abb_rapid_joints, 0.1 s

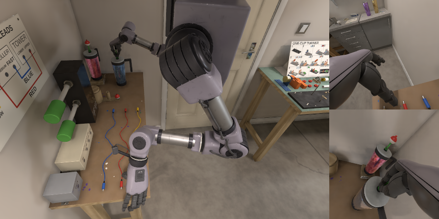R joints 12 30 101 19 -73 17, 549 -453 244, 6 -2 -100, 98 -21 6, 0, tips 15 40 124, 20 48 125, 5 53 124, -12 43 56, -28 40 51. L joints -39 -3 130 -37 -86 123, 197 373 145, 39 3 -92, 42 -90 14, 96, tips 15 12 123, 26 -105 124, 5 -106 125, -16 -106 122, -40 -102 103. Torso joints 791. Base. Camera 28 593 813, 11 -71 -70, -98 -19 3
T_ROB_R: MoveAbsJ [12.4,29.9,100.9,19.4,-73.2,17.1], vmax, fine, tool0;
T_ROB_R: g_MoveTo 0.0;
T_ROB_R: Set_thumb [15.2,39.6,123.7];
T_ROB_R: Set_index [20.5,48.3,124.8];
T_ROB_R: Set_middle [5.0,53.5,124.3];
T_ROB_R: Set_ring [-11.8,42.9,55.6];
T_ROB_R: Set_little [-27.7,40.2,50.9];
T_ROB_L: MoveAbsJ [-39.4,-2.7,129.5,-36.6,-85.9,123.1], vmax, fine, tool0;
T_ROB_L: g_MoveTo 96.0;
T_ROB_L: Set_thumb [15.0,12.0,123.1];
T_ROB_L: Set_index [25.9,-105.4,124.4];
T_ROB_L: Set_middle [5.0,-106.2,125.3];
T_ROB_L: Set_ring [-16.1,-106.3,121.7];
T_ROB_L: Set_little [-39.7,-102.0,103.2];
Set_torso [790.6];
Set_base [0.0,0.0,0.0];

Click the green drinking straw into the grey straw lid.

T_ROB_R: MoveAbsJ [11.8,29.6,100.4,19.5,-73.3,17.1], vmax, fine, tool0;
T_ROB_R: Set_thumb [17.2,56.6,116.7];
T_ROB_R: Set_index [19.5,40.6,121.6];
T_ROB_R: Set_middle [5.0,44.5,120.4];
T_ROB_R: Set_ring [-11.6,42.1,56.3];
T_ROB_R: Set_little [-27.5,40.0,51.3];
T_ROB_L: MoveAbsJ [-39.7,-2.3,129.8,-36.4,-86.1,123.2], vmax, fine, tool0;
Set_torso [789.7];
Set_base [-0.2,0.1,0.0];
